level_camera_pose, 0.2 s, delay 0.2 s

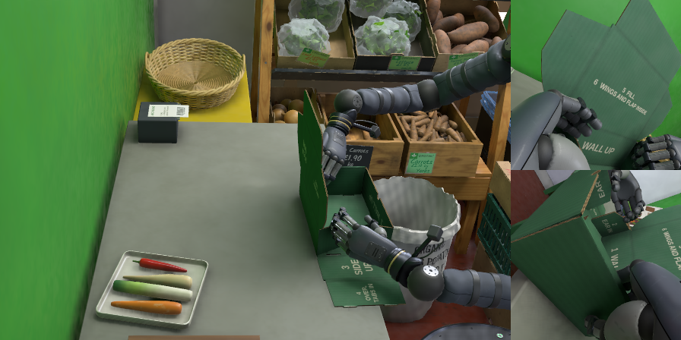R 208 915 1455, -48 86 -19, 7 -18 -98, 11, tips 15 46 123, 21 71 125, 5 71 126, -12 73 121, -28 75 109. L 267 863 1223, -15 12 98, 94 33 10, 49, tips 18 -16 125, 21 -80 125, 4 -80 125, -11 -85 122, -28 -84 109. Base. Camera 954, 3 52 85, 100 -5 0
R552729614452586481507482402011t500500500i500500500m500500500r500500500l500500500 L567716556485512598594533510049t500500500i500500500m500500500r500500500l500500500 B500500500

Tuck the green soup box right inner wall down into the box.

R552729613451586488507490401000t505516493i499503501m499492498r500496499 L567717556486511598594533510052t497502500m500501500r498504500l500501500
